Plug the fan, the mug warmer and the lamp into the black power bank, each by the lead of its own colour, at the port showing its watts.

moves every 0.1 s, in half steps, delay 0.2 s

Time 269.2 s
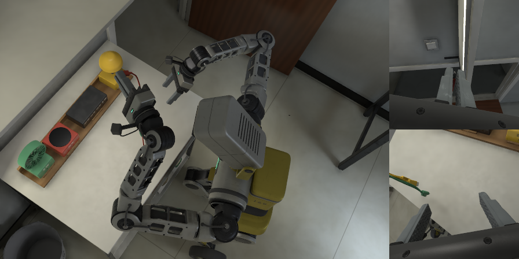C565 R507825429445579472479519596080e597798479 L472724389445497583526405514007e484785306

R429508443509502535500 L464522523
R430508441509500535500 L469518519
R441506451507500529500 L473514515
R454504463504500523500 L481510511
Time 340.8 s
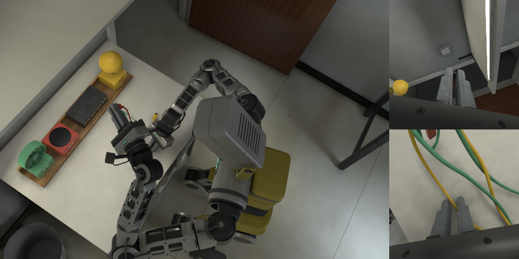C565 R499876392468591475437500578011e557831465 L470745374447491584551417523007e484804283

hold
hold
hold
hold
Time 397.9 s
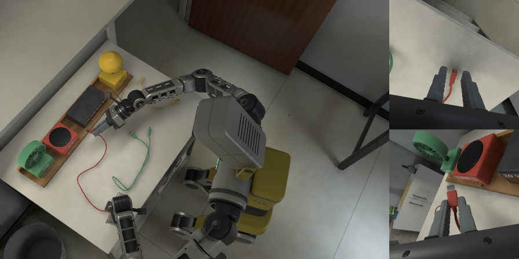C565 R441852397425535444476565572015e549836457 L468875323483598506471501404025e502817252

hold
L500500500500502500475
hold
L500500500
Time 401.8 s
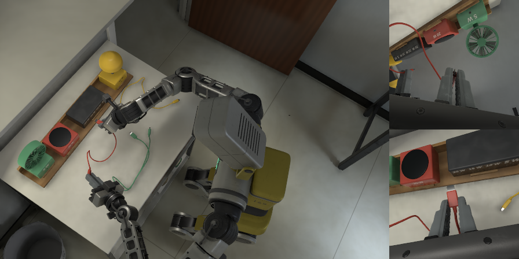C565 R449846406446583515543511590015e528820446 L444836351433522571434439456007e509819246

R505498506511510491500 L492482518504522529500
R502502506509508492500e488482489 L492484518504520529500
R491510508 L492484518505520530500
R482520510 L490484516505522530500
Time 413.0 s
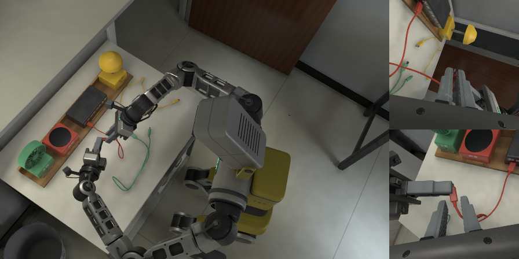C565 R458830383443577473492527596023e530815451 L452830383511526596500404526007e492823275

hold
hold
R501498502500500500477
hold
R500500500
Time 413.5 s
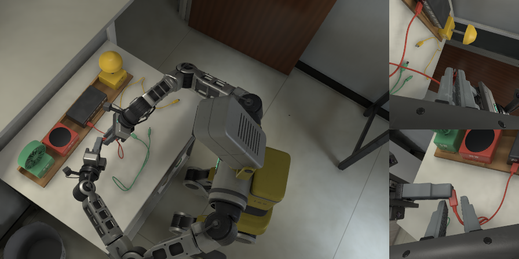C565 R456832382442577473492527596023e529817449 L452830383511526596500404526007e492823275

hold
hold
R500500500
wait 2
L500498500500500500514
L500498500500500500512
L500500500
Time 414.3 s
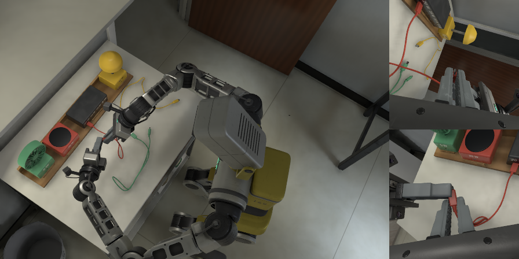C565 R456832382443577473492527596011e529817450 L452830383511526596500404526007e492823275

hold
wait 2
L499498490
L496492474
L497490463
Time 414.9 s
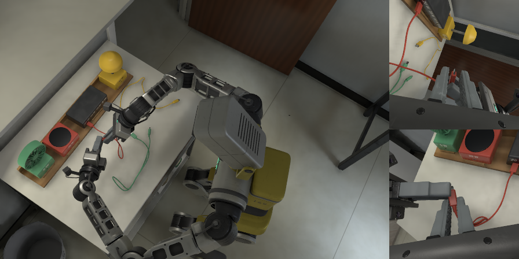C565 R456832382443577473492527596011e529817450 L452830382511526596500404526019e492823274

L497490460
R494496500503506500500 L500488460497500503521
R483490499507516499500 L505488461494502505500
R473484497510524496500 L514486458489502509500
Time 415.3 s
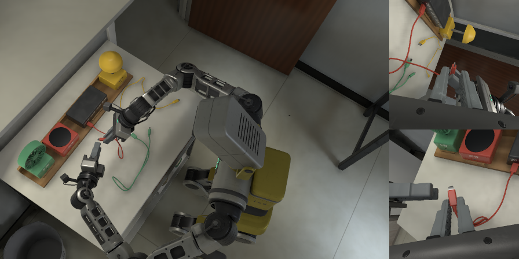C565 R456832382442577474492527596011e529817450 L451828375511527596500404527019e493822270

R468484496512528495500 L524484458483502514500
R468490496514532495500 L530484455479502518500
R468504496514532495500e467480444 L531482454477502520500
R466522498513532497500e473496441 L532482451477502520500
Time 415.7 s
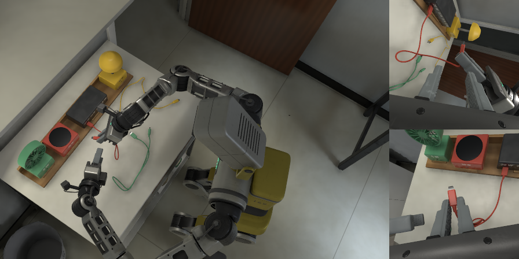C565 R449829382442581494514517597011e521810440 L456825364508539592511408538040e497816259

R466538498513532497500 L533482453477504520500
R468554496514532495500 L533482453477504520500
R469564495513530497500 L530482452477502520500
R469566498511526498500 L530480452477502520500
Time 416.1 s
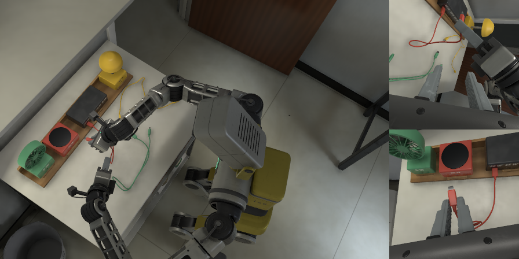C565 R443835381445582513535508593011e517809430 L462821355503553585523417551040e500809252

R466560506507516499500 L530480452477504520500
R465550512503508500500 L527482458480504517500
R468544515 L522486467485502513500
R476534513 L513492478489502509500
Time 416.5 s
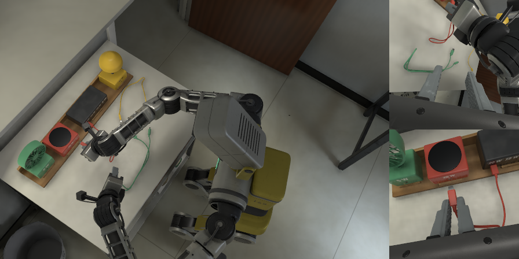C565 R435849382450582529551500586011e514811416 L469816343495567574537433564040e507802244

R488516505500498500500 L505498490
L502500499
hold
hold
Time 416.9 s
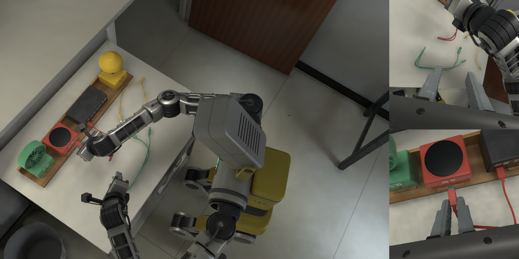C565 R432854383450582529550500587011e514813414 L471815341492570571540437567040e508800242

R496526501
R492552499
R490566498e500514482
R487562498e502514477
R486546502500500500500
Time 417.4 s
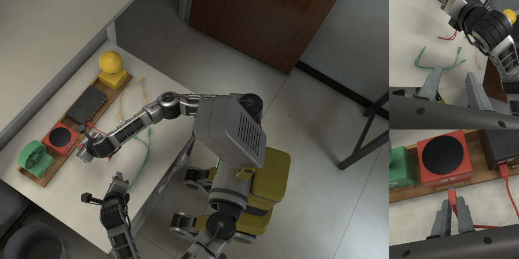C565 R431859384450582529550500586011e514815413 L471815341493570571540437567040e508800242

R486532505
R483516507
R481506509
hold
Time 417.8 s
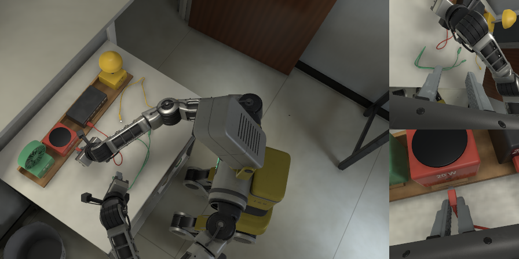C565 R428870384451582529551500586011e514817408 L471815341493570571540437567040e508800242

hold
R500498500
hold
hold
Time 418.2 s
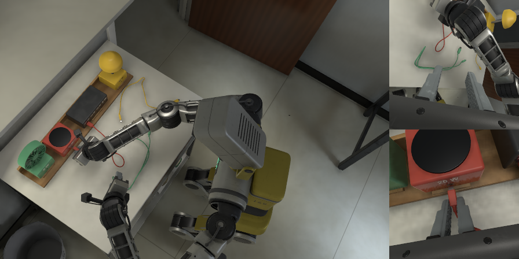C565 R425871385450582529550500586011e514816405 L471815341493570571540437567040e508800242

R500500500
hold
R498502501
R497502500
R496500501
R493500504
R491502508
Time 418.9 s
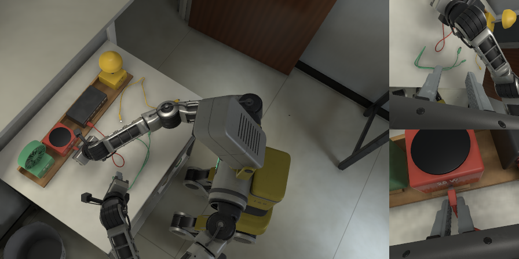C565 R425871385450582529550500586011e514816404 L471815341493570571540437567040e508800242

R488500508 L500500500
hold
hold
hold
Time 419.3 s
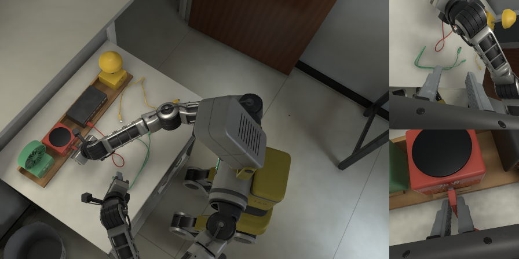C565 R424871386451582529551500586011e514815402 L471815341493570571540437567040e508800242

R488502508
R485502510
R487502509
hold
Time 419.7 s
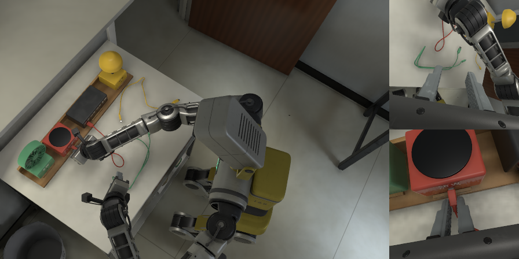C565 R423871386451582529551500586011e514815401 L471815341493570571540437567040e508800242

R487502509
hold
hold
hold
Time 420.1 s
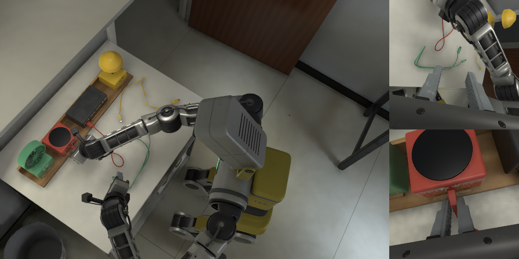C565 R423871386452583529551500586011e514815400 L471815341492570571540437567040e508800242

R495502504
R500502503
R503502500
R504500499
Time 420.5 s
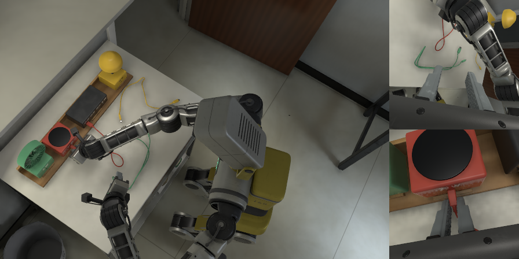C565 R422871386451582529550500586011e514815401 L471815341493570571540437567040e508800242

hold
hold
hold
R503500500500500500514
R503500500500500500508
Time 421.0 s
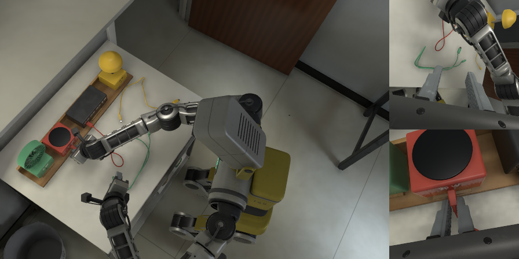C565 R423871386450582529550500586011e514815402 L471815341493570571540437567040e508800242

hold
hold
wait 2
R505492496
R515476490
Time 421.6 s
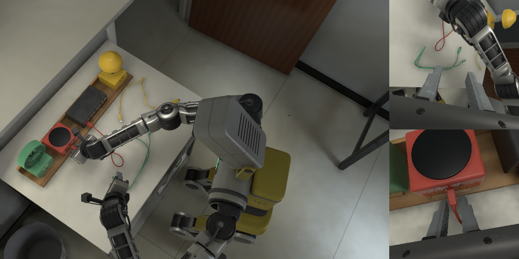C565 R423871386450582529550500586019e514816403 L471815341493570571540437567040e508800242

R524462487
R526458488
R524456487
R519456489
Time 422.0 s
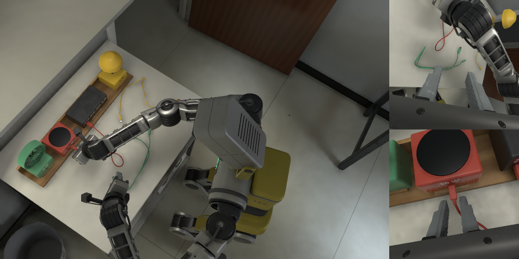C565 R426866385450582529550500587019e514815408 L471815341493570571540437567040e508800242

R516444491
R513424494
R512410492e494462505
R510404494e494462500
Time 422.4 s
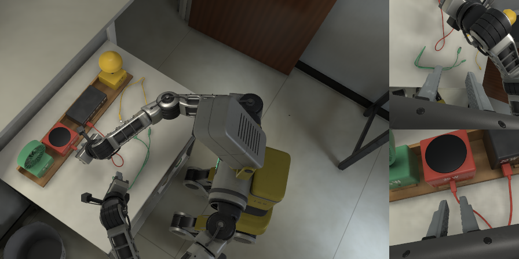C565 R431853382450582529550500586019e513808414 L471815341493570571540437567040e508800242

R510402496e494452500
R510402494e495444497
R509412495e496454490 Le500494500
R507426496
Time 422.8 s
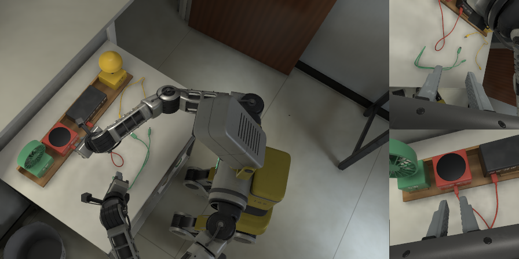C565 R433832381450582529550500586019e512798414 L471816341493570571540437567040e508801242

R504452499
R502480499
R500496500
hold
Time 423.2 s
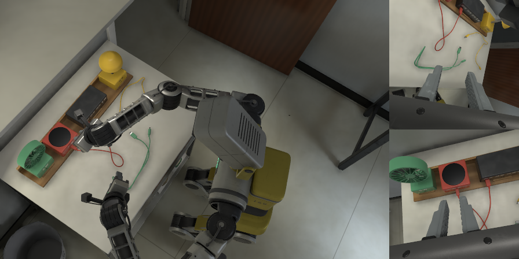C565 R435819380450582529550500587019e512793413 L471815341493570571540437567040e508799242

hold
R535498509496512498505 L501500507
R572494519492524497500e508498552 L505500514
R593490527488530495497e511486562 L507498520
R602492528485534495500e518474569 L507500523
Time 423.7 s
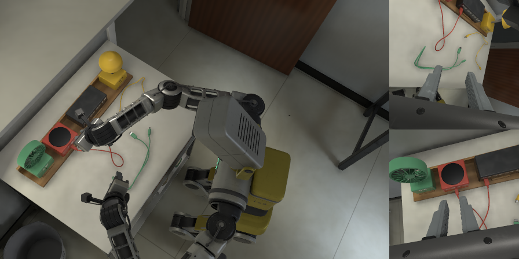C565 R440818381452583530555502583024e513793418 L471815341493570571540437567040e508799243

R597500532485534495500e521466567 L505500527
R587506538488532495500e527464567 L508498530
R566522548489530494500e530472564 L508502530
R543536555489530494500e531478560 L508500530
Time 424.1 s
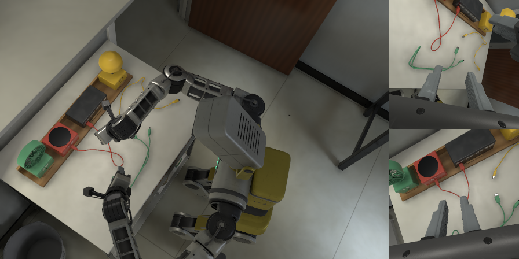C565 R458816387461587531571507570021e516788429 L472815346493570571540437567040e505799245

R518554564489526494500e532490557 L509500532
R499566572490524495500e529512554 L509500532
R491572577490522495500e524528546 L508500530
R486574576490520495500e524538543 L508500530
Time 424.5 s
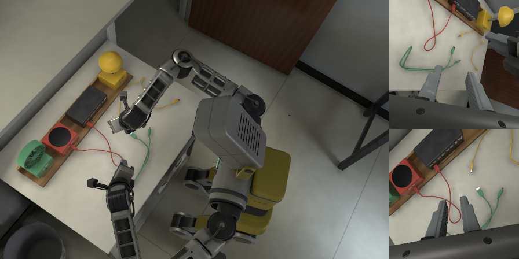C565 R468826400471591531586510550021e524785445 L475815354493570571540437567040e500799251

R486574576490520498500 L507500529
R487576573492520499500 L507498526
R489582560493516498500 L507500523
R491584545496512498500 L506500519
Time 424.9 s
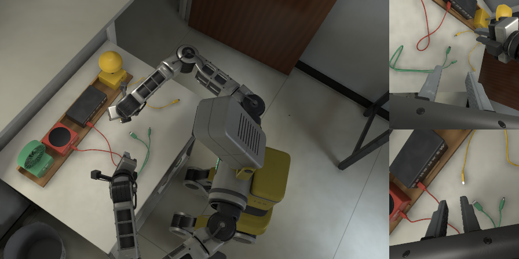C565 R466840415478593529592511537021e528791452 L476815360493570571540437567040e497799254

R494578527499508498500 L503500513
R498564513 L502500511
R498536501
R502512499 L501500502
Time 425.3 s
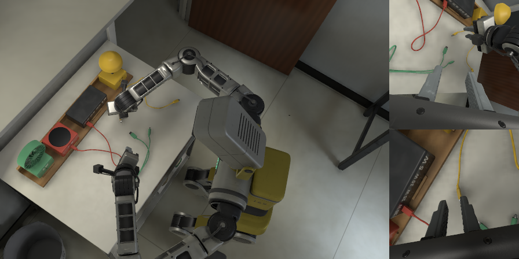C565 R464860426482595527596510527021e530801455 L477815364493571571540437567040e494799258

hold
L500500500
R500504500
R502524496498500501500
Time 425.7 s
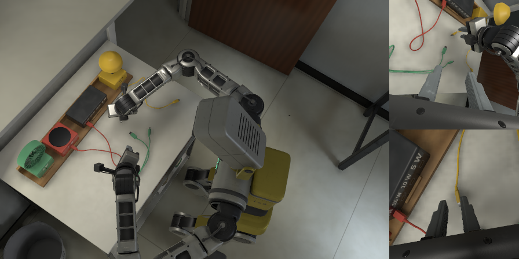C565 R464863426482594527596510527021e530802455 L477815365493570571540437567040e494799258

R506544492
R505544493
R502534496
R499530498
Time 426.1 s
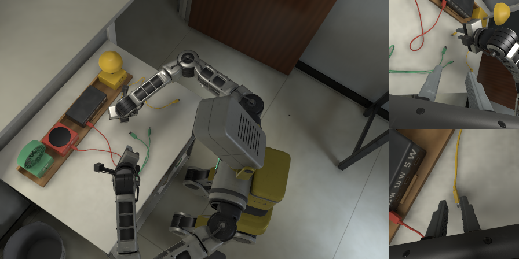C565 R465869425482595527596511527021e530806454 L477815365493570571540437567040e494799258

R497528500
R499516498
hold
R500500500
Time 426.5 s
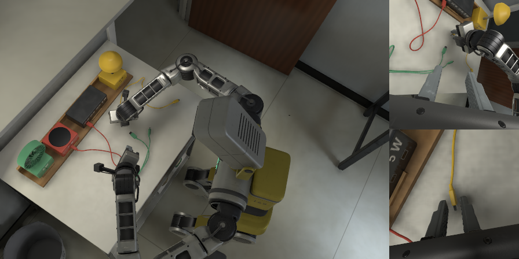C565 R464875425482595527596511527021e530808453 L477815365493570571540437567040e494799258

R498500501500500500479
hold
hold
hold
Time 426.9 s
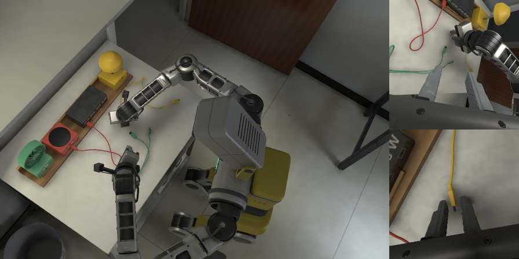C565 R464875424482595527596511527009e530808453 L477815365493570571540437567040e494799258

hold
hold
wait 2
R500472500 L503498503501500502486
R502444499 L504496507503500503500
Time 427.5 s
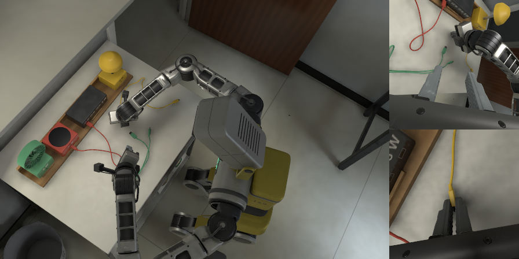C565 R464875424482595527596511527007e530808453 L477815365493570571540437567040e494799258

R502434499 L505494509505500503500
R503440497497504500500 L506494510507500505500
R506448489493514498500 L508494509507500505500
R511454482489522496500 L509492511507500505500
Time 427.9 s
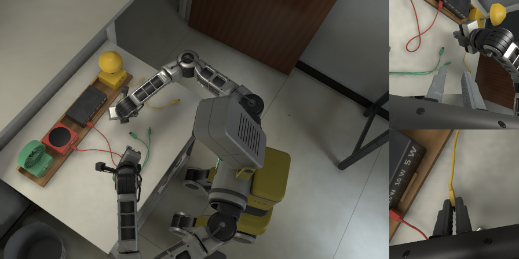C565 R464863424481595526596512526007e530802455 L478814366491568573542436565026e494799258

R514458477486528496500 L508492512508502506500
R517462474483532496500 L508492515508502506500
R518464471482534497500 L509492513508500506500
R516462470482534497500 L509492513510500505500
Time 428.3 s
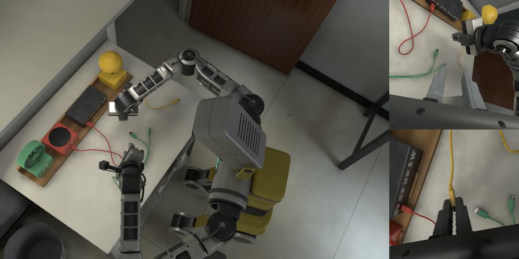C565 R467854420487597521599511509007e530800454 L480813369489564576545435561026e494800258

R518462471483534496500 L509494513510502505500
R516462470483532496500 L509496513508502506500
R516462470483532496500 L509498513507500505500
R516462470482534497500 L509498513507500505500
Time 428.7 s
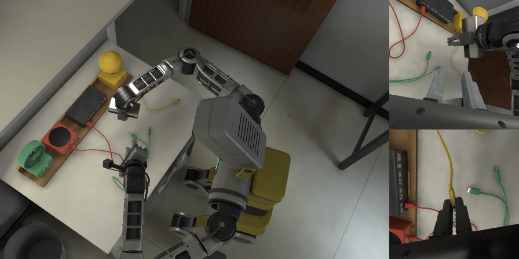C565 R471845413494599508597508479007e530798454 L482811372486557581549433556026e494801259

R516462470482534497500 L509500513508500506500
R516462473483532496500 L509502513508500506500
R515462471483532496500 L509506513508500506500
R515462471480534496500 L509508513508502506500
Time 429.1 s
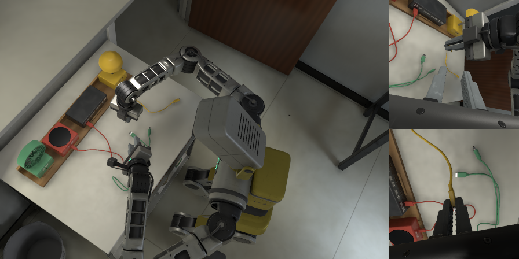C565 R475836406497600496589501454007e530796455 L484811375484552584551432552026e494803260

R515462471480534496500 L509510513507502505500
R515460471483534496500 L511512512507500505500
R515460471483532496500 L511514512507500505500
R515464471483532496500 L509516513508500506500
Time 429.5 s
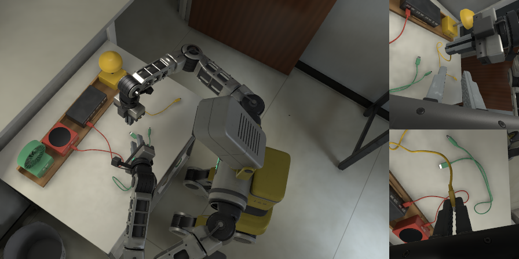C565 R477829401497599485576492436007e531795455 L486813378483547586554431548026e494805260

R511470477482534497500 L510518515508500506500
R511478485482534497500 L512520514507502505500
R509488495482532497500 L511522512507502505500
R508498501483532496500 L509522513508500503500
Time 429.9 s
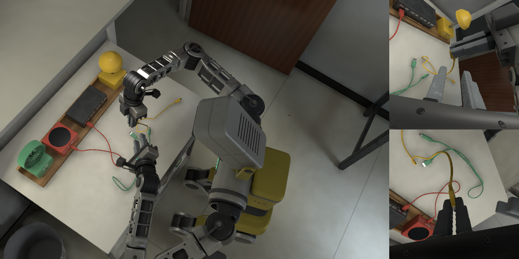C565 R480822395494596473557481420007e532794457 L488817380481541589557431544026e494810261

R507506508483534496500 L508522515507500505500e502524509
R506512513482534497500 L509520516507500505500e502524511
R505514514482532497500 L509520516505500503500
R505514514483532496500 L506518516505500503500
